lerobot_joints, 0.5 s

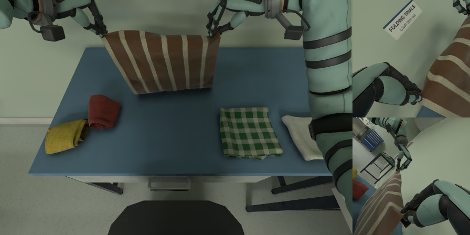R joints 60 35 -5 98 117 -94 3, 544 -87 1071, 14 48 -87, 23 84 50, 0, tips 10 35 104, 18 38 104, 3 42 106. L joints 86 85 -57 123 83 -60 65, 538 179 1078, 31 -15 -94, -85 40 -34, 0, tips 15 -36 105, 18 -44 106, 4 -35 102. Torso joints 195. Base. Head 0 48. Camera 166 0 1299, 52 0 -86, 0 -100 0
{"right_j1.pos": 60.1, "right_j2.pos": 35.0, "right_j3.pos": -5.2, "right_j4.pos": 98.4, "right_j5.pos": 116.9, "right_j6.pos": -94.4, "right_j7.pos": 2.8, "right_grip.pos": 0, "right_thumb_x.pos": 9.9, "right_thumb_y.pos": 35.4, "right_thumb_z.pos": 104.0, "right_index_x.pos": 17.7, "right_index_y.pos": 37.5, "right_index_z.pos": 103.8, "right_middle_x.pos": 2.6, "right_middle_y.pos": 42.0, "right_middle_z.pos": 105.6, "left_j1.pos": 86.4, "left_j2.pos": 84.5, "left_j3.pos": -56.7, "left_j4.pos": 123.4, "left_j5.pos": 82.7, "left_j6.pos": -59.8, "left_j7.pos": 64.6, "left_grip.pos": 0, "left_thumb_x.pos": 14.5, "left_thumb_y.pos": -35.8, "left_thumb_z.pos": 105.3, "left_index_x.pos": 18.3, "left_index_y.pos": -44.2, "left_index_z.pos": 106.1, "left_middle_x.pos": 4.4, "left_middle_y.pos": -35.1, "left_middle_z.pos": 102.3, "t1.pos": 194.9, "forward.pos": 0.0, "left.pos": 0.0, "turn_left.pos": 0.0, "pan.pos": 0.0, "tilt.pos": 48.0}

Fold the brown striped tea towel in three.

{"right_j1.pos": 61.2, "right_j2.pos": 39.7, "right_j3.pos": -9.7, "right_j4.pos": 98.2, "right_j5.pos": 118.4, "right_j6.pos": -88.3, "right_j7.pos": 0.4, "right_grip.pos": 0, "right_thumb_x.pos": 16.7, "right_thumb_y.pos": 66.4, "right_thumb_z.pos": 86.2, "right_index_x.pos": 14.7, "right_index_y.pos": 19.6, "right_index_z.pos": 92.8, "right_middle_x.pos": 4.1, "right_middle_y.pos": 30.4, "right_middle_z.pos": 98.5, "left_j1.pos": 86.7, "left_j2.pos": 84.7, "left_j3.pos": -56.6, "left_j4.pos": 123.4, "left_j5.pos": 83.2, "left_j6.pos": -60.0, "left_j7.pos": 64.5, "left_grip.pos": 0, "left_thumb_x.pos": 17.5, "left_thumb_y.pos": -69.7, "left_thumb_z.pos": 86.0, "left_index_x.pos": 14.9, "left_index_y.pos": -18.5, "left_index_z.pos": 92.9, "left_middle_x.pos": 4.3, "left_middle_y.pos": -29.4, "left_middle_z.pos": 98.4, "t1.pos": 193.6, "forward.pos": 0.0, "left.pos": 0.1, "turn_left.pos": 0.0, "pan.pos": 0.0, "tilt.pos": 47.9}
